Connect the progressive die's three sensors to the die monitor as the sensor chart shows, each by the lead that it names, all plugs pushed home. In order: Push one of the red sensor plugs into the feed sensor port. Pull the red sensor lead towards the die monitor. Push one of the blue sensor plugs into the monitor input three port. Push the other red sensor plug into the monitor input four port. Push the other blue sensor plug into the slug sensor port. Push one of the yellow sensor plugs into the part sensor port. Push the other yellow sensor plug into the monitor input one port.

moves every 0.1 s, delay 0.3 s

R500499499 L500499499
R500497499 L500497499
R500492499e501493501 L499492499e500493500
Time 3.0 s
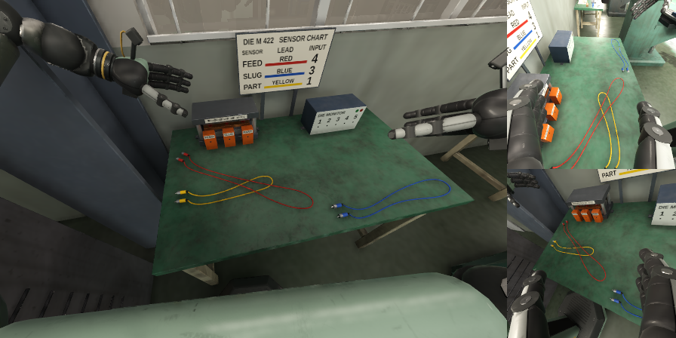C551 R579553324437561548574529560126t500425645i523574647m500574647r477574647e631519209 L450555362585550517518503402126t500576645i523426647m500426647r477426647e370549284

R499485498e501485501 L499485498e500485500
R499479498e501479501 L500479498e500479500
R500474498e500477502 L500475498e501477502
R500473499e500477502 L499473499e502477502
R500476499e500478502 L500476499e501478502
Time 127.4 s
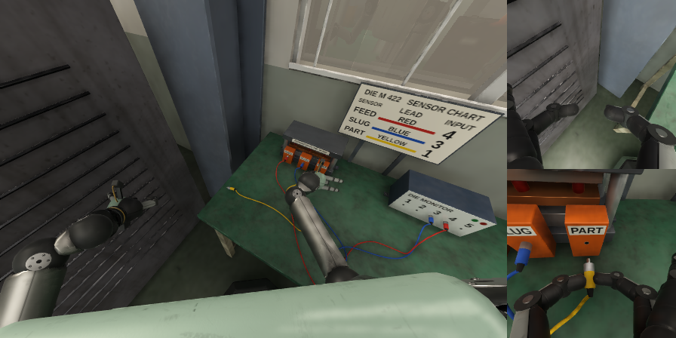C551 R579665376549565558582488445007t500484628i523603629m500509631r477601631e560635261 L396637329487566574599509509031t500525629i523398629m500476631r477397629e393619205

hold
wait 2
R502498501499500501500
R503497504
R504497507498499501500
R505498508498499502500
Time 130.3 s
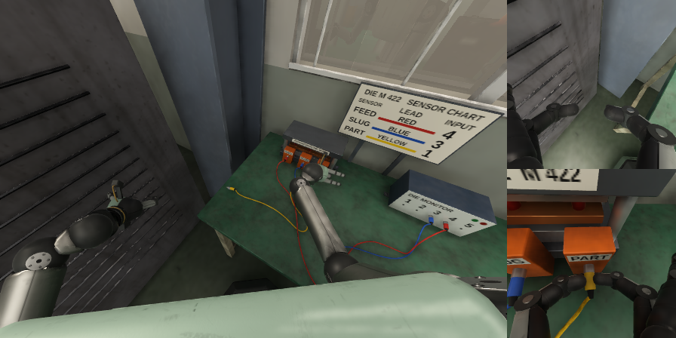C551 R583665384548568556582488444007t500484628i523603629m500509631r477601631e560633269 L396637329487566574599509509031t500525629i523398629m500476631r477397629e393619205

Rt500514491m500476482
Rt500505497m500491495r500501500
Rt500499500m500500501
Rm500501500
Rt500499500r500499501
Rt500499499m500501499r500501500
Rt500497499m500503499
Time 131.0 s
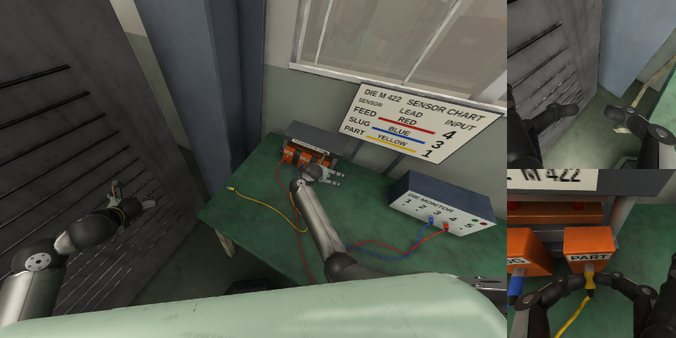C551 R583665383548568556582488444008t500484629i523603629m500509632r477601631e560633269 L396637329487566574599509509031t500525629i523398629m500476631r477397629e393619205

Rt500493500m500509499
Rt500491500m500512499r500501499
Rt500491500m500511499
Rt500495501m500506500
Rt500499501i500499501
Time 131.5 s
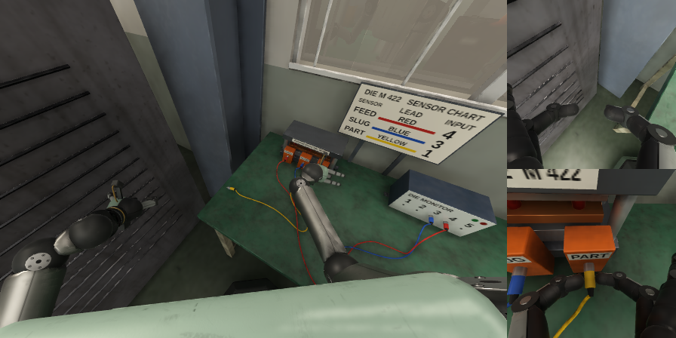C551 R583665383548568556582488444015t500480628i523603629m500514631r477600631e560633269 L396637329487566574599509509031t500525629i523398629m500476631r477397629e393619205

hold
Rt500501500r500503497
hold
Re517498503
Rr500503497e532495505
Re536493506
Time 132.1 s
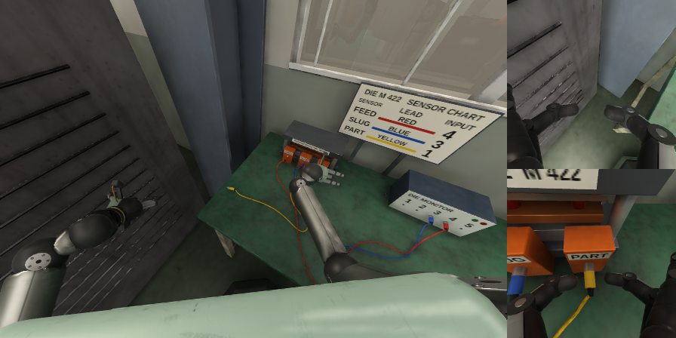C551 R583665383548568556582488444032t500474629i523602629m500524631r477601631e560633269 L396637329487566574599509509031t500525629i523398629m500476631r477397629e393619205

R501500498e535492506
R501500498e533490506
Re531489507
R501499499e528488507
R501500498499500500500e526488506
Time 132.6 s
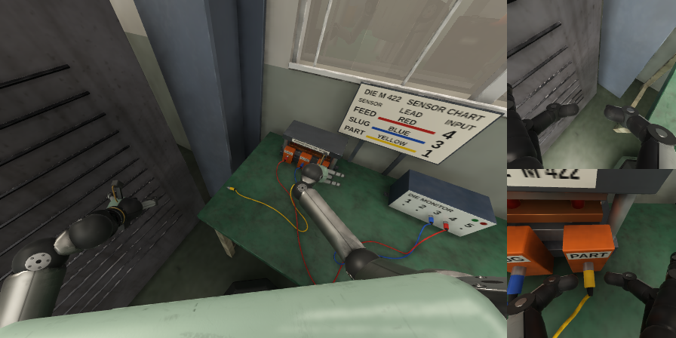C551 R583665383548568556582488444032t500474629i523602629m500524631r477600631e575630271 L396637329487566574599509509031t500525629i523398629m500476631r477397629e393619205

Re524488505
R501499499e520490503
R501497498e511494502
R499493498e505496502
R497489497
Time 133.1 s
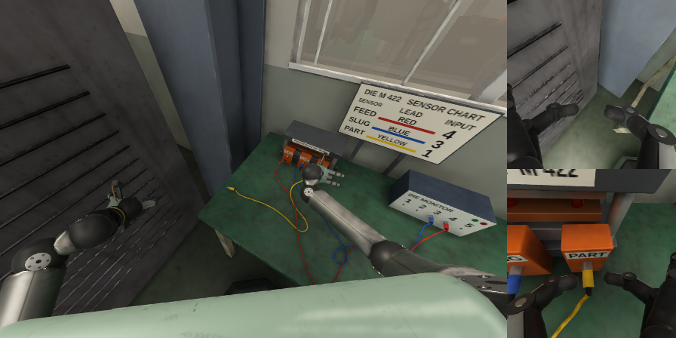C551 R583665383548568555582487444032t500474629i523602629m500524631r477600631e590623275 L396637329487566574599509509031t500525629i523398629m500476631r477397629e393619205

R495484496
R492479493500499500500e516486510
R487476490500497500500
R482479488500493500500
R476483489500489500500
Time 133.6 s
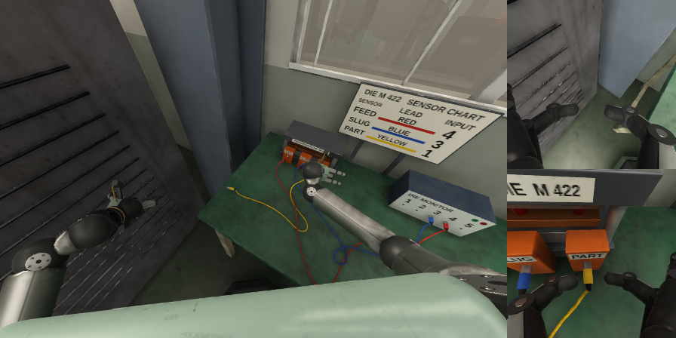C551 R581659382548568556582488445032t500474629i523602629m500524631r477600631e596620277 L396637329487566574599509509031t500525629i523398629m500476631r477397629e393619205

R470488491500486500500
R467491493500484500500
R466493493500483501500
R466494493501482501500
R466496494501482500500e483521472
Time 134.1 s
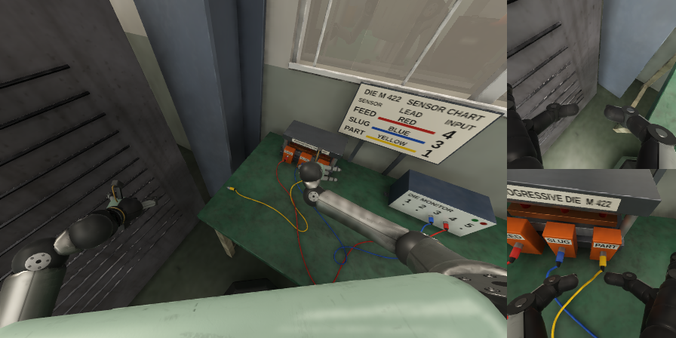C551 R568650377537568564591487461032t500474629i523602629m500524631r477600631e603614278 L396637329487566574599509509031t500525629i523398629m500476631r477397629e393619205

R466496494501482500500e480520473
R466496494501482501500e475521471
R466497494501482501500e470521470
R467498494501482500500
R467499494501482501500
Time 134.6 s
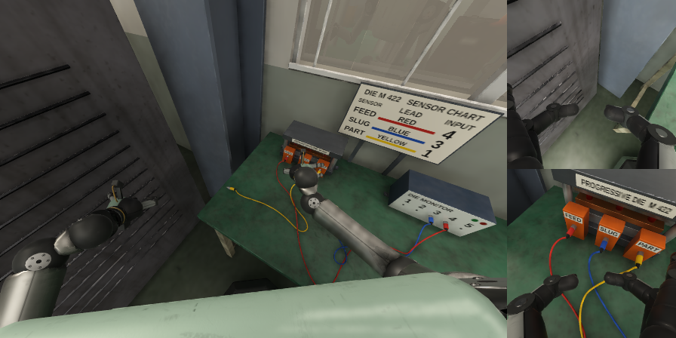C551 R549648375513568573599487493032t500474629i523602629m500524631r477600631e595625266 L396637329487566574599509509031t500525629i523398629m500476631r477397629e393619205

R467499494501482501500
R466500494501482501500e465510484
R467501495501482501500e469507491
R467502495501482501500e467506495
R467503494501482500500
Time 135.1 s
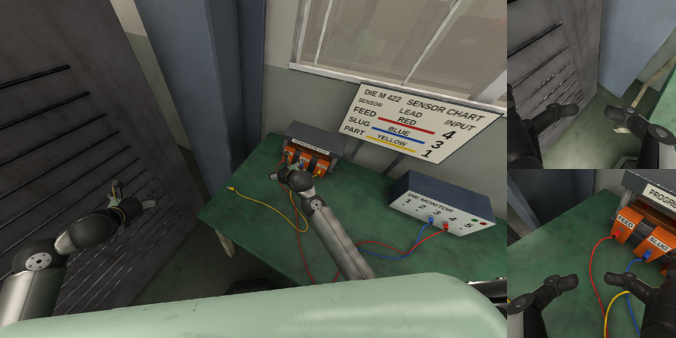C551 R532647372491567574596488524032t500474629i523602629m500524631r477600631e576634252 L396637329487566574599509509031t500525629i523398629m500476631r477397629e393619205

R467503494501482500500
R467504495500482501500
R467505496500482501500e480499515
R467506495500482501500e488498518
R468506495500482501500
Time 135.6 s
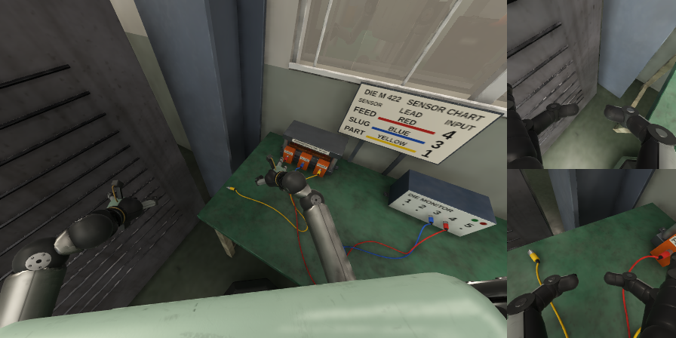C551 R511649369464566566581487557032t500474629i523602629m500524631r477600631e561637250 L396637329487566574599509509031t500525629i523398629m500476631r477397629e393619206

R468507495500482501500
R467508495500482501500
R468509496500482500500
R469511496501482500500
R475514497500482501500
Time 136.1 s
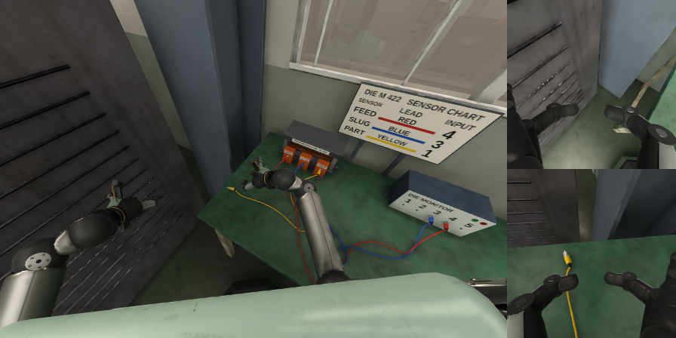C551 R492653367443565551558488580032t500474629i523602629m500524631r477600631e553635259 L396637329487566574599509509031t500525629i523398629m500476631r477397629e393619206

R480517497500483501500
R489518498500485501500
R495517499500488501500
R500512500500492500500
R501508499500495500500
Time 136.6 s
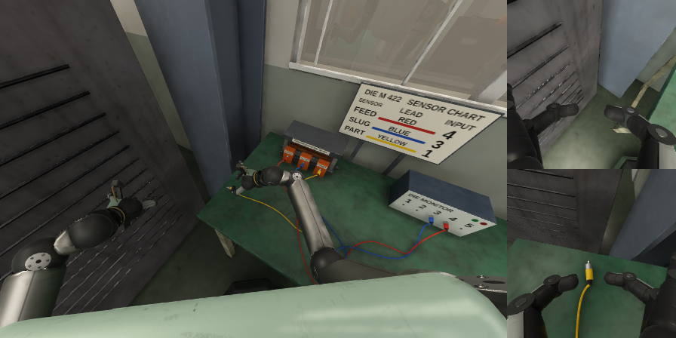C551 R477660365430564532532487594032t500474629i523602629m500524631r477600631e551632272 L396637329487566574599509509031t500525629i523398629m500476631r477397629e393619205

hold
R501500499
hold
hold
R497502502500504500500
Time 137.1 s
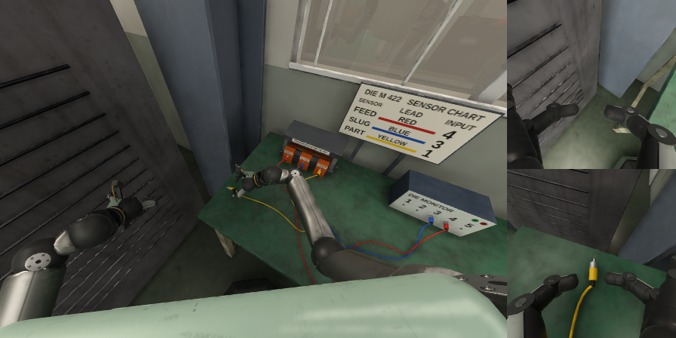C551 R476666365426564522518488598032t500474629i523602629m500524631r477600631e552629278 L396637329487566574599509509031t500525629i523398629m500476631r477397629e393619205

R493506504500507500500
R492510504501508500500
R493513504501508500500
R497513502
R499512500500502500500
R501508500
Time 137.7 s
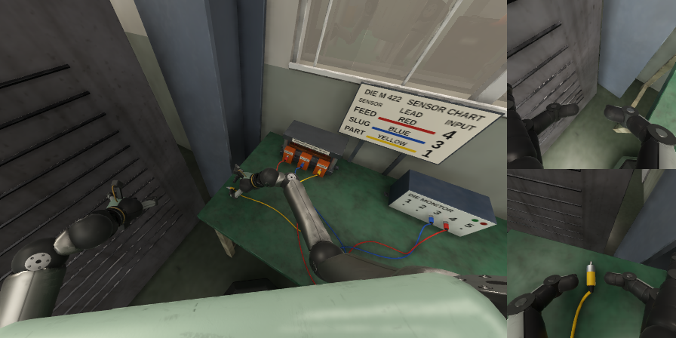C551 R474669366428564527524488596032t500474629i523602629m500524631r477600631e550630275 L396637329487566574599509509031t500525629i523398629m500476631r477397629e393619205

R501504499
hold
hold
hold
R501500500t500502500m500498500r500502498
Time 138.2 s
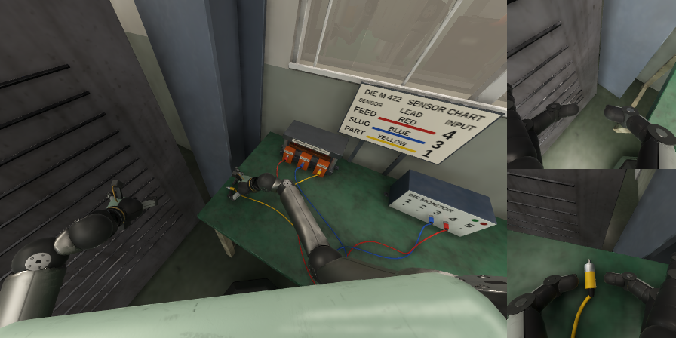C551 R472675367430564531530487595032t500474629i523602629m500524631r477600631e550631273 L396637329487566574599509509031t500525629i523398629m500476631r477397629e393619205

R501502500t500505500m500495500
R501503499m500495500
R501504499m500495500
Rt500503501m500495500
R501504499t500502501m500495500
Rt500503501m500495500
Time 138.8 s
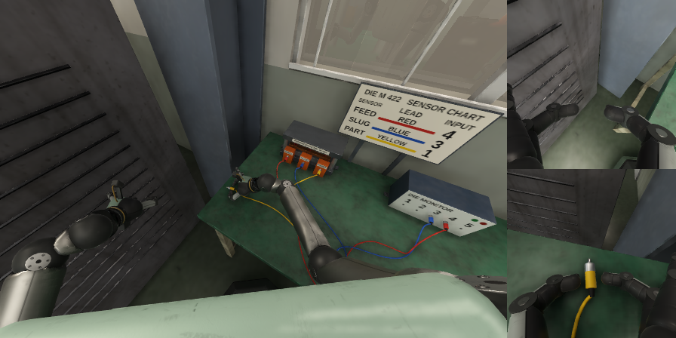C551 R472676368430564531530487594024t500478628i523602629m500520631r477600631e550631273 L396637329487566574599509509031t500525629i523398629m500476631r477397629e393619206

Rt500503501m500495500
Rt500504501m500495500
Rm500495500
Rt500504500m500494499
Rt500499500m500499499
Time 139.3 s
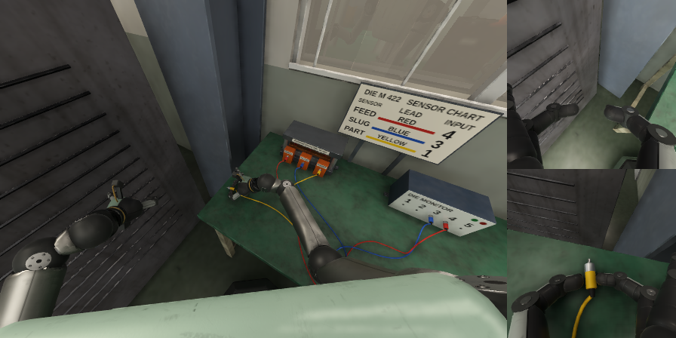C551 R472676368430564531530487594015t500481628i523602629m500513631r477601631e550631274 L396637329487566574599509509031t500525629i523398629m500476631r477397629e393619206

Rt500506496i500497502m500488492r500500499
R502504499t500513492i500494505m500478483r500497502
R502504499t500518489i500494505m500472477r500494505
Ri500494505r500492506
Rt500520488i500494505m500471477r500492506
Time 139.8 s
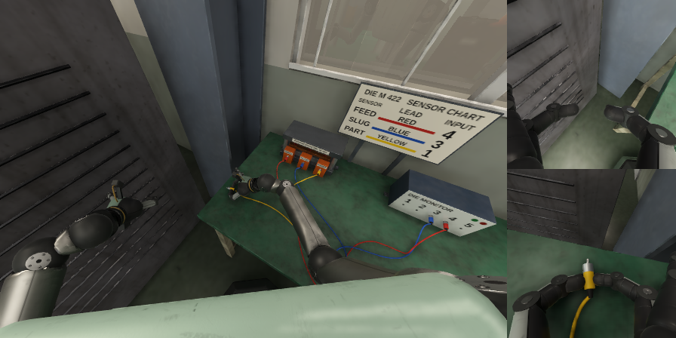C551 R472676368430564532531487594008t500483628i523600631m500509630r477600631e550631273 L396637329487566574599509509031t500525629i523398629m500476631r477397629e393619206

Ri500493505r500492506
Ri500493504m500471476r500492506
Rt500519487i500510492m500471475r500505496
Ri500514489r500508493
Rr500511490
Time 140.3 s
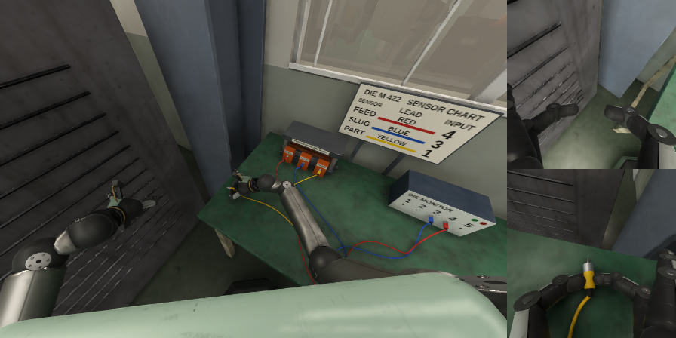C551 R472676368430564533531485594007t500484629i523592638m500509631r477597634e550631273 L396637329487566574599509509031t500525629i523398629m500476631r477397629e393619206

hold
Ri500503497r500502498
Rr500496504
hold
hold
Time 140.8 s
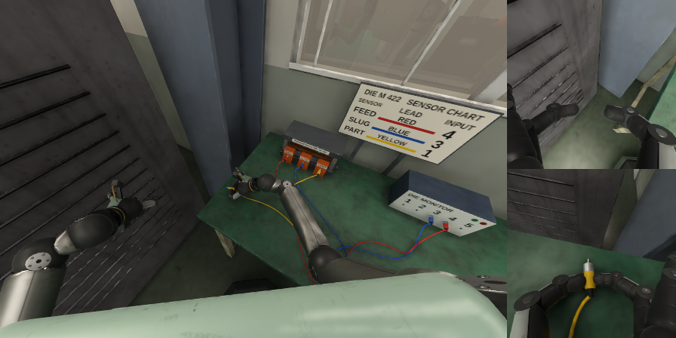C551 R472676368430564532531487594007t500484629i523601630m500509631r477606626e550631273 L396637329487566574599509509031t500525629i523398629m500476631r477397629e393619206

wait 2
R500501497
R500497497
R502490497500500501500
R506482498501502501500
R516479495501504500500
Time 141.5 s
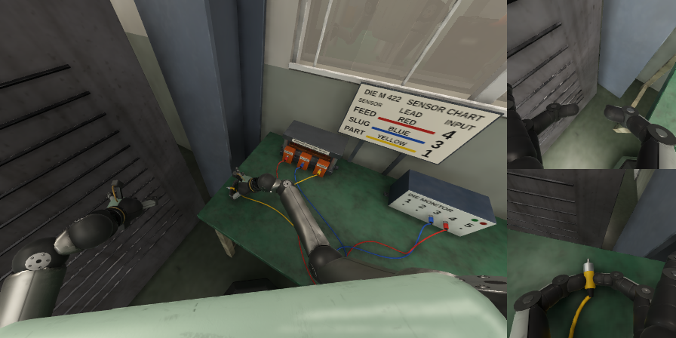C551 R472676368430564532531487594007t500484629i523602630m500509631r477602630e550631273 L396637329487566574599509509031t500525629i523398629m500476631r477397629e393619206

R525481492500507500500
R536485489500510500500
R544487487501512499500
R548489486501513499500
R548490485501513500500
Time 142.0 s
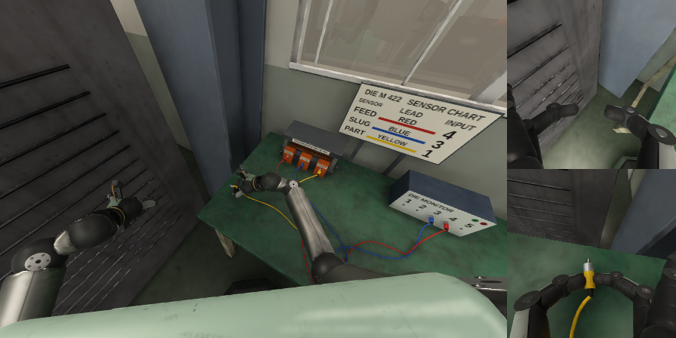C551 R477669366431564535535487593007t500484629i523602630m500509631r477601631e552633267 L396637329487566574599509509031t500525629i523398629m500476631r477397629e393619205

R549491485501514500500
R549491486501514499500
R550492486501513499500
R550493485501514499500
R549493486501514499500
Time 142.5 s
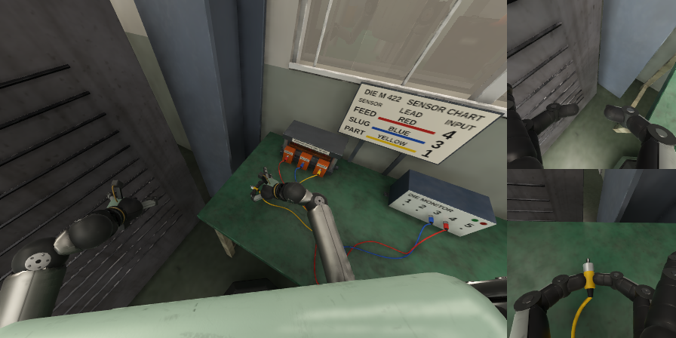C551 R504662358444564553558485580007t500484629i523602630m500509631r477601631e560637248 L396637329487566574599509509031t500525629i523398629m500476631r477397629e393619206

R550493486501514499500
R549493486501514499500
R549494485501514498500
R550495485501514498500
R550496486501514499500
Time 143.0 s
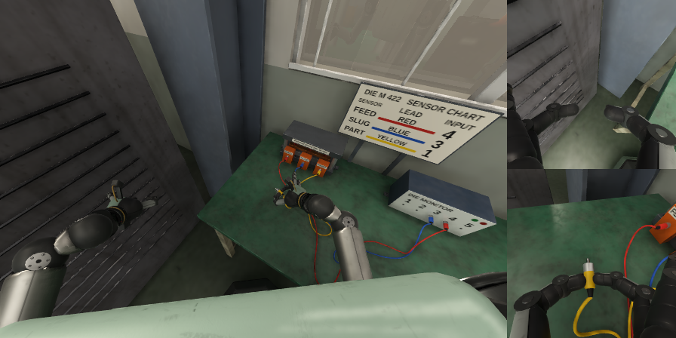C551 R532658351461564566576482562007t500484629i523602630m500509631r477601631e567635229 L396637329487566574599509509031t500525629i523398629m500476631r477397629e393619206

R550496486500514499500
R550497486500514498500
R550497486501515498500
R549497486501515499500
R549497486500514499500
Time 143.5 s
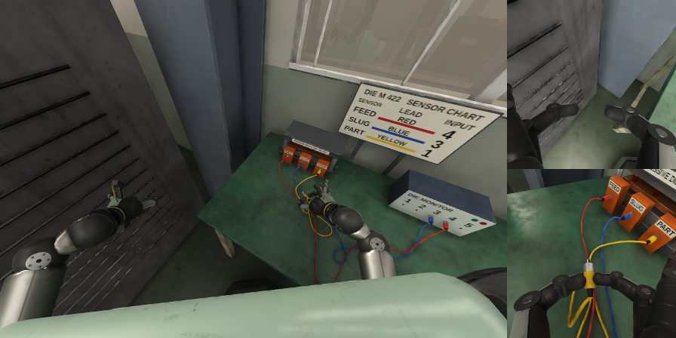C551 R556655344479563574588480543007t500484629i523602630m500509631r477601631e570631215 L396637329487566574599509509031t500525629i523398629m500476631r477397629e393619206

R550499486500514498500
R550500486500514498500
R550500485500514498500
R550500486500514498500
R549500486500514498500
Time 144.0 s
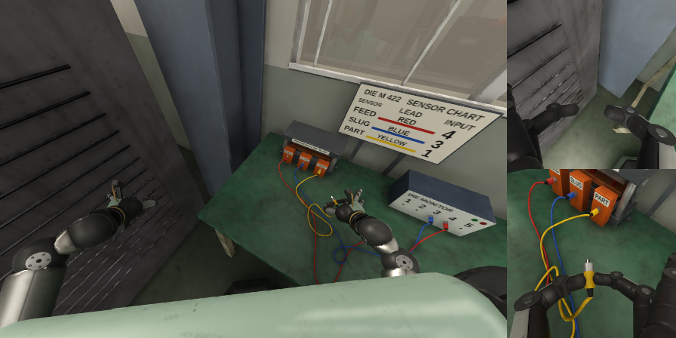C551 R584654337501563577596477518007t500484629i523602630m500509631r477601631e570628206 L396637329487566574599509509031t500525629i523398629m500476631r477397629e393619206

R549501487500515499500
R550502486499515499500
R550502486499514498500
R549503487500514498500
R549503488500514498500
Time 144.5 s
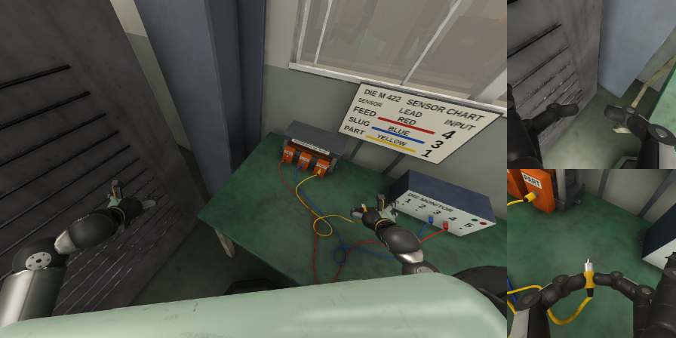C551 R612654329523563574596474492007t500484629i523602629m500509631r477601631e570626203 L396637329487566574599509509031t500525629i523398629m500476631r477397629e393619206

R547503489499514498500
R541505493499513499500
R534507499499512499500
R526510506499511498500
R518512512500510498500
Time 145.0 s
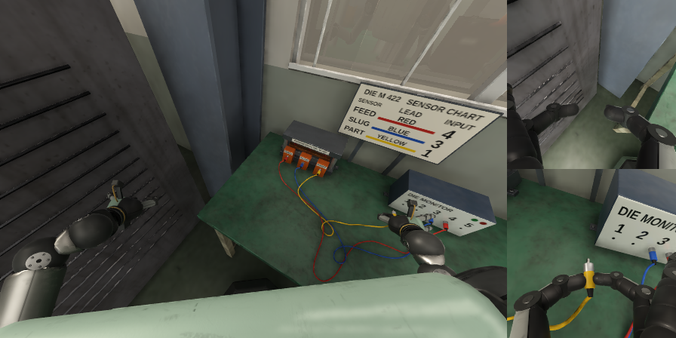C551 R639656322543563565590472467007t500484629i523602629m500509631r477601631e572628207 L396637329487566574599509509031t500525629i523398629m500476631r477397629e392619206

R511511514499508499500
R508510513499507499500
R505507509500505499500
R503504506
R501501503500501500500
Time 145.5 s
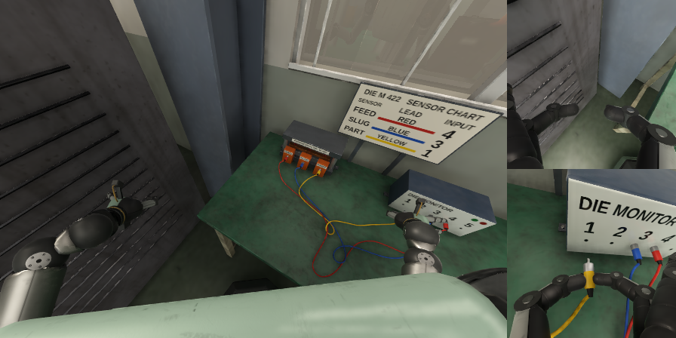C551 R655662325557563553580470448007t500484629i523602629m500509631r477601631e575631217 L396637329487566574599509509031t500525629i523398629m500476631r477397629e392619206

hold
hold
hold
hold
hold
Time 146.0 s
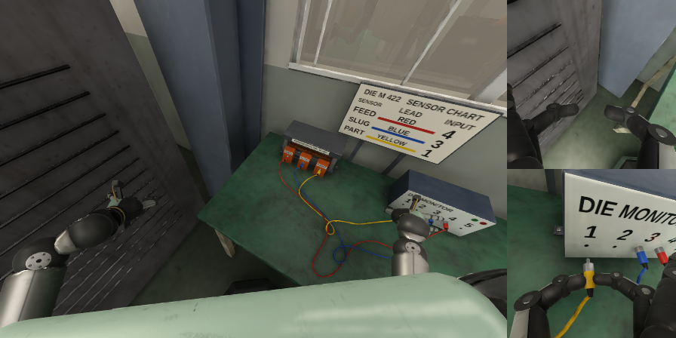C551 R657664328560563549577469445007t500484629i523602629m500509631r477601631e577632221 L396637329487566574599509509031t500525629i523398629m500476631r477397629e392619206

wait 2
R501500502
R503500504499500501500
R505499506498501501500
R506499507498501501500e510499509
R505499508
R504499506499500501500
R504500505
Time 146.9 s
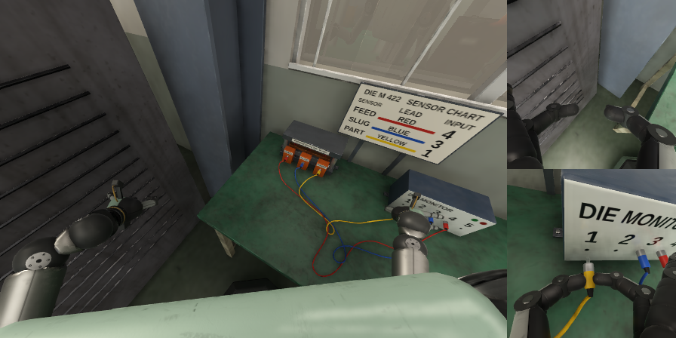C551 R659664330560564548577469445007t500484629i523603629m500509631r477601631e578632223 L396637329487566574599509509031t500525629i523398629m500476631r477397629e392619206

R504499505
R504499505
R505499506
R505499507
R506499509
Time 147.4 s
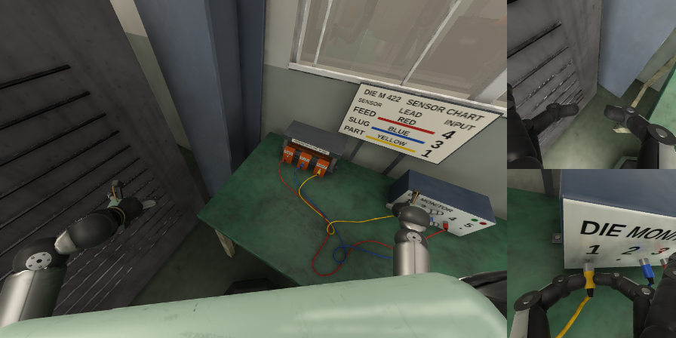C551 R661664333559566547578469445007t500484629i523603629m500509631r477601631e581632228 L396637329487566574599509509031t500525629i523398629m500476631r477397629e393619206

R507499509
R506499508
hold
R505498506501500499500
hold
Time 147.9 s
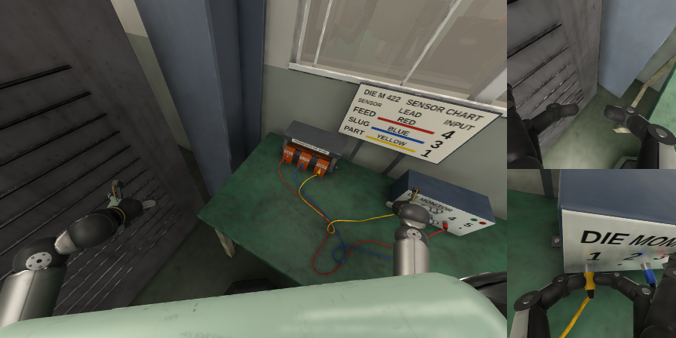C551 R662665336559566547578469445007t500484628i523603629m500509631r477601631e583632231 L396637329487566574599509509031t500525629i523398629m500476631r477397629e393619206

hold
R503498504
R501498502
R500498500
R499498498
R498498498
hold
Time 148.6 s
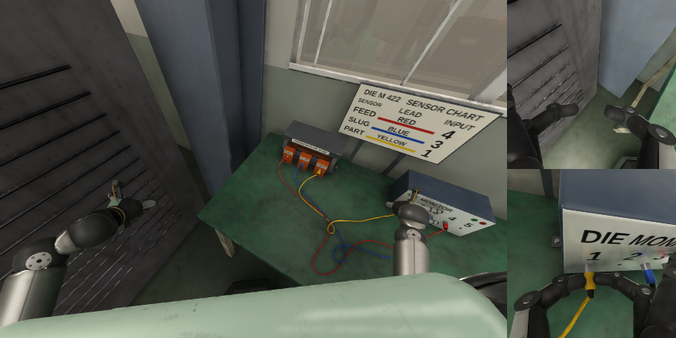C551 R662664335559565547578469445007t500484629i523603629m500509631r477601631e582632230 L396637329487566574599509509031t500525629i523398629m500476631r477397629e393619206

hold
Rt500510494i500501499m500483489
Rt500500499i500501500m500499500
Rt500499500m500501500
R499499498t500499500
Rt500499500i500499501m500501499
Rt500498500i500498502
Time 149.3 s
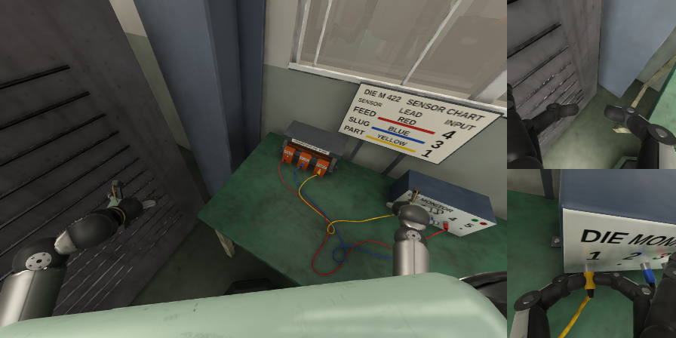C551 R661664335560565547577469445007t500484629i523602629m500509632r477601631e581632229 L396637329487566574599509509031t500525629i523398629m500476631r477397629e392619206

Rt500495500m500505500
Rt500492500i500501499m500510499r500501499
Rt500491501m500512499
Rt500493501
Rt500497500r500502498
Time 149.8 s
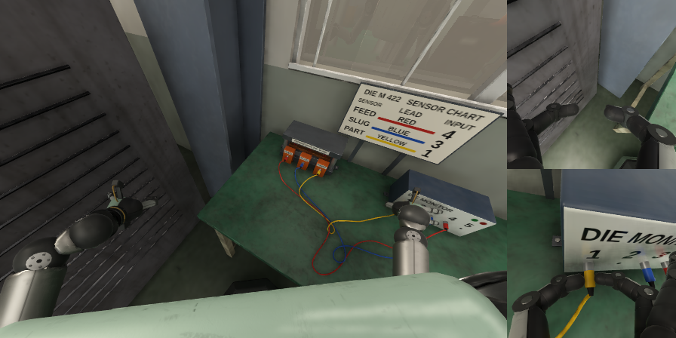C551 R661664335560565547577469445012t500481629i523601631m500512632r477601631e582632229 L396637329487566574599509509031t500525629i523398629m500476631r477397629e393619206

hold
Rt500501500
Rt500501500
R500497499
R499495499
R497491499
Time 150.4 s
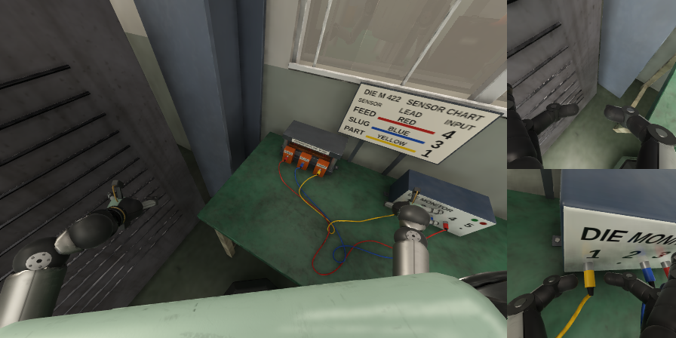C551 R661664335560565547577469445032t500474629i523603629m500524631r477601631e582632229 L396637329487566574599509509031t500525629i523398629m500476631r477397629e393619206

R495488499r500503497
R493484497
R491480494e500499493
R491479491e499499491
R492482491e498499493
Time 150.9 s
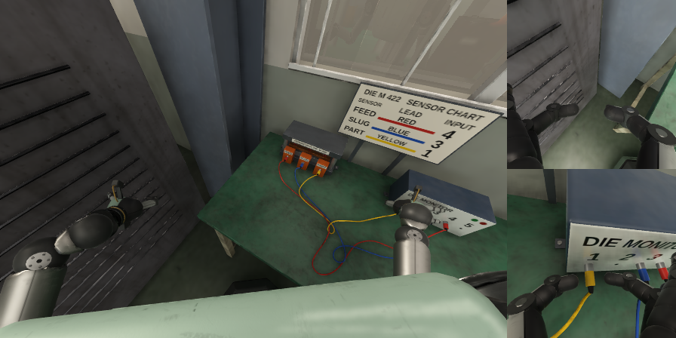C551 R660660334560565547577469445031t500474629i523603629m500524631r477601631e581632228 L396637329487566574599509509031t500525629i523398629m500476631r477397629e392619206

R494489494e498500496
R498495497e499500498
hold
hold
hold
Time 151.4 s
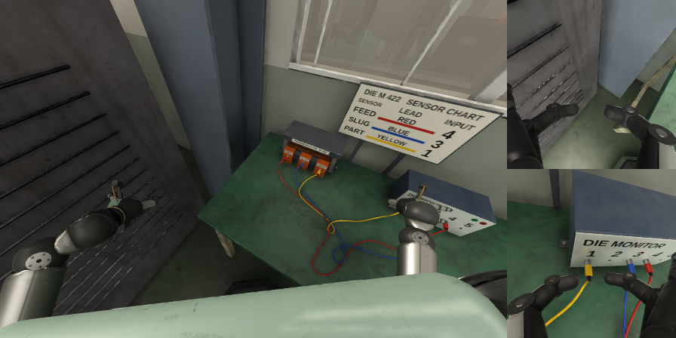C551 R656652331560565547577469445031t500474629i523603629m500524631r477601631e580632225 L396637329487566574599509509031t500525629i523398629m500476631r477397629e392619206

R498495497501500501500t500497500m500504500
R496490493501499502500t500493500m500507500
R493484487502499503500t500490503m500510503e477506503
R491479483504498503500t500488508m500511508
R491479482504498503500t500488512m500511512e455511525
R491482484503498503500t500491511m500509511e457509537
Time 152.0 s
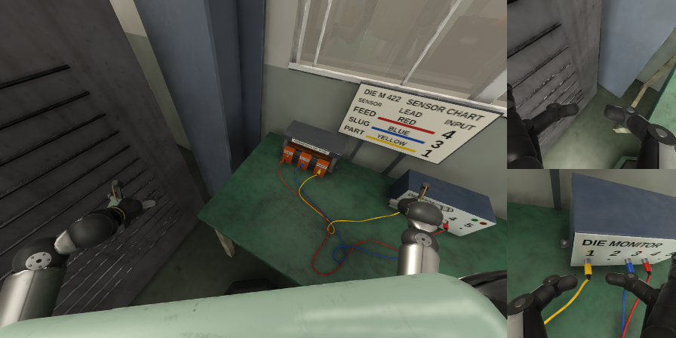C551 R655650330558566548578470445037t500472629i523603629m500527631r477601631e577633225 L396637329487566574599509509031t500525629i523398629m500476631r477397629e392619206

R492484485503498503500e463505547
R493487486502499503500e473500551
R495492490501499503500e486498543
R498495494e495497530
R499498495t500500499e498497524
